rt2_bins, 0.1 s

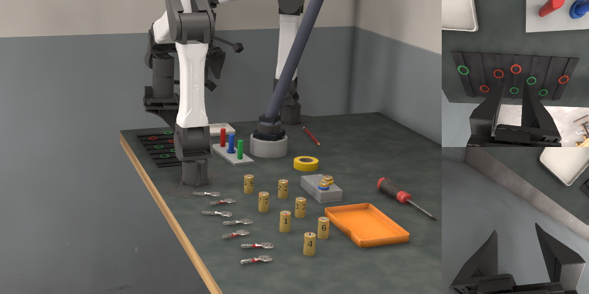R 301 -236 976, 10 3 -99, 3 100 3, 75. L 227 91 908, 1 2 -100, -59 80 1, 35. Camera -741 1737 1481, 43 -85 -31, -89 -46 2

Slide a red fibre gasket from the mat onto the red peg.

0 128 128 128 128 128 128 0 128 128 127 128 128 128 136
